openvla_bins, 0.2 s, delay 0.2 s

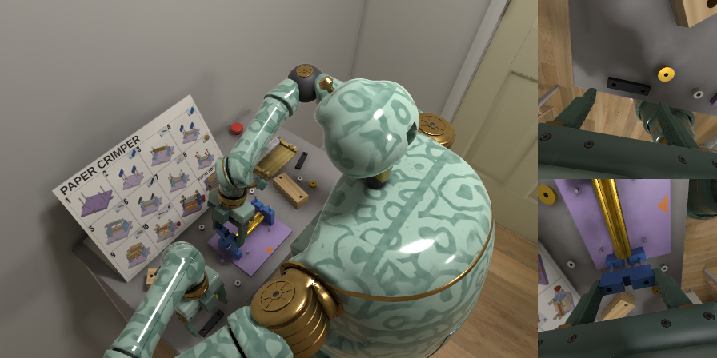R -103 137 1038, -13 74 66, 78 49 -40, 72. L -140 317 952, 15 72 68, 63 -60 50, 87. Base. Camera 996, 1 -63 -78

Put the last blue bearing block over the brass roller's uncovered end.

128 134 135 128 128 128 139 128 128 128 128 128 128 202 128 128 128
